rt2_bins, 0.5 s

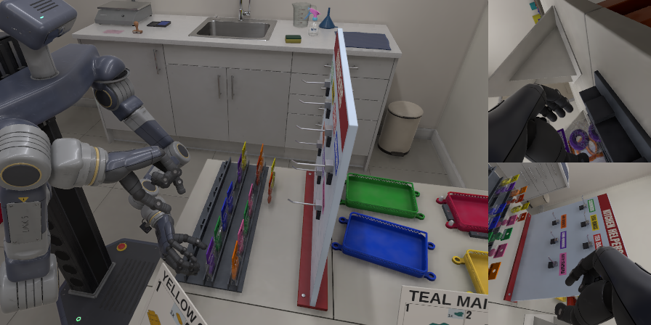R 497 -321 383, 60 0 -80, 30 93 23, 16, tips 15 25 125, 15 68 126, 7 44 74, -10 41 66, -21 39 60. L 484 -216 65, 93 -1 -38, 0 100 0, 63, tips 15 -8 124, 21 -86 125, 4 -86 125, -13 -86 122, -27 -85 110. Base. Camera 705 -726 788, -15 78 -60, 98 18 0

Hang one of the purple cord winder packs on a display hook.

0 128 129 128 128 128 128 213 128 128 128 128 128 128 128 128 128 128 128 128 128 128 128 129 130 128 128 128 128 88 128 128 128 128 128 128 128 128 128 128 128 128 128 128 128 128 128 128
